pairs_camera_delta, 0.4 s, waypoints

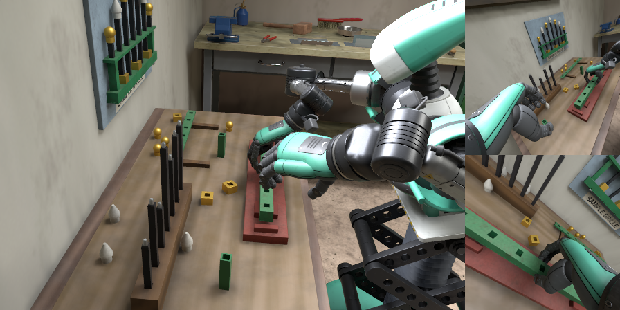R 89 34 1081, -6 88 47, -100 -9 4, 24, tips 15 27 124, 23 65 126, 7 66 125, -10 43 56, -22 42 51. L 102 42 638, -4 59 80, 79 51 -34, 42, tips 15 -18 124, 21 -76 125, 4 -75 125, -12 -76 122, -28 -78 109. Base. Camera 615, 5 -88 -48

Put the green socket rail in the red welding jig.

R: position x=+0 y=+8 z=+5 grip=-15 thumb thumb_x=+4 thumb_y=+36 thumb_z=-16 index index_x=-2 index_y=-20 index_z=-7 middle middle_x=-2 middle_y=-18 middle_z=-8 ring ring_x=+0 ring_y=+0 ring_z=+0 little little_x=+1 little_y=-1 little_z=+1 | L: position x=+1 y=-1 z=+0 rotation rx=-0.1 ry=-0.1 rz=+0.0 grip=+1 thumb thumb_x=+0 thumb_y=+0 thumb_z=+0 index index_x=+0 index_y=-1 index_z=+0 middle middle_x=+0 middle_y=+0 middle_z=+0 ring ring_x=+0 ring_y=+0 ring_z=+0 little little_x=+0 little_y=+0 little_z=+0 | base forward=+0 left=+0 turn_left=+0.0
